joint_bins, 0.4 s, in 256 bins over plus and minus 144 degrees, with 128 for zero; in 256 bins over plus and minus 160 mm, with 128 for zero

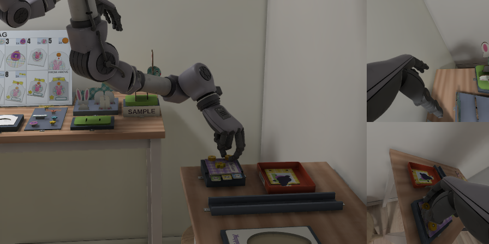R joints 5 -2 66 -41 -73 97, 422 -356 49, 0 0 -100, 10 -100 0, 17, tips 15 32 123, 22 64 125, 5 63 125, -12 42 56, -28 40 51. L joints 23 23 88 24 -74 -1, 593 425 282, 0 0 -100, -100 0 0, 96, tips 15 12 123, 26 -105 124, 5 -106 125, -16 -106 122, -40 -102 103. Torso joints 731. Base. Camera -656 -1325 609, 65 69 -31, 73 -68 0

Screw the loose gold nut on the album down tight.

119 134 140 145 150 86 61 128 124 128 128 130 128 128 131 128 128 128 132 128 127 131 128 128 128 128 128 128 255 128 128 128 128 128 128 128 128 128 128 128 128 128 128 128 128 128 128 128
